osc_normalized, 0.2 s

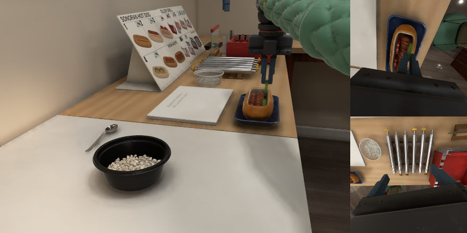R 588 -654 269, 0 0 -100, -17 -99 0, 110. L 582 -164 94, 0 0 -100, -93 36 0, 7. Camera 899 631 323, -6 -92 -38, -100 8 -3

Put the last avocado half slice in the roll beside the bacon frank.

[0.000, 0.000, 0.000, 0.000, 0.000, 0.000, -1.00, 0.000, 0.003, -0.091, -0.005, -0.002, 0.000, 0.85]
